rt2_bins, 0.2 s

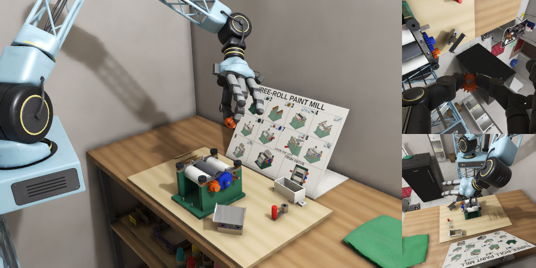R 610 -67 305, -36 -56 -75, 5 -81 58, 14, tips 0 -19 175, 30 95 177, 0 19 178, -30 108 170. Base. Camera 84 -971 720, 39 83 -41, 89 -45 -6

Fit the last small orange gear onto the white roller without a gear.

0 133 117 113 123 139 79 255 128 128 128 128 128 128 128 128 128 128 128 128 128 128 128
